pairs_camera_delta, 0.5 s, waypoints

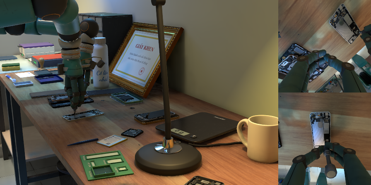R -211 32 1250, 3 97 25, 56 19 -80, 3, tips 0 -9 145, 12 9 146, -12 13 145. L -223 0 1384, -18 98 1, -34 -5 -94, 0, tips 0 6 145, 12 -4 146, -12 -3 146. Base. Camera 391, -2 -97 -25

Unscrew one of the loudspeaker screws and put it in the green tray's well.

R: position x=+0 y=+2 z=+0 rotation rx=+0.0 ry=-0.1 rz=+0.0 grip=-3 thumb thumb_x=+0 thumb_y=+21 thumb_z=-11 index index_x=+0 index_y=-10 index_z=-4 middle middle_x=+0 middle_y=-23 middle_z=-11 | L: position x=+0 y=+0 z=+0 thumb thumb_x=+0 thumb_y=-2 thumb_z=-1 index index_x=+0 index_y=+2 index_z=-1 middle middle_x=+0 middle_y=+2 middle_z=+0 | base forward=+0 left=+0 turn_left=+0.0
